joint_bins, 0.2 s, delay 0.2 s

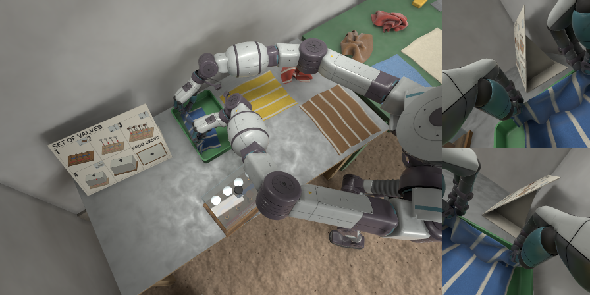R joints 122 27 -84 52 108 -47 -30, 1049 -115 95, 14 16 -98, 68 70 21, 0, tips 21 47 153, 26 66 155, 6 62 155. L joints 139 11 -114 81 51 -91 113, 941 8 98, 29 23 -93, -72 -58 -37, 0, tips 20 -49 154, 31 -64 156, 6 -62 154. Torso joints 290. Base. Camera 611 533 1268, 17 -39 -91, -96 -27 -6

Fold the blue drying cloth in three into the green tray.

126 134 128 136 127 130 131 0 128 128 128 128 128 128 128 128 128 128 127 126 132 129 128 133 0 128 128 128 128 128 128 128 128 128 128 128 128 128
